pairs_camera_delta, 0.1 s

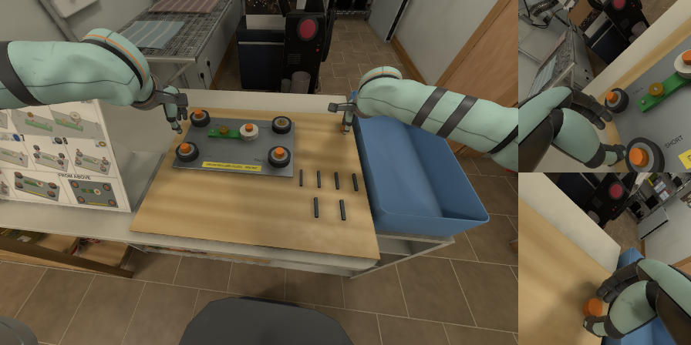R 260 -139 591, 2 57 82, 30 -79 54, 28, tips 13 19 104, 17 59 105, 4 60 105. L -185 -118 463, 3 57 82, 5 82 -57, 33, tips 13 -17 104, 18 -62 105, 3 -62 106. Base. Head 7 42. Camera 445, -3 -57 -82

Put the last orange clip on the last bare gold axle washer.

R: position x=+0 y=+3 z=+5 rotation rx=+0.1 ry=+0.0 rz=+0.0 grip=-6 thumb thumb_x=+0 thumb_y=+3 thumb_z=+0 index index_x=+0 index_y=-5 index_z=+0 middle middle_x=+0 middle_y=-4 middle_z=+0 | L: position x=+0 y=+0 z=+0 grip=+1 thumb thumb_x=+0 thumb_y=+0 thumb_z=+0 index index_x=+0 index_y=+0 index_z=+0 middle middle_x=+0 middle_y=+0 middle_z=+0 | base forward=+0 left=+0 turn_left=+0.0
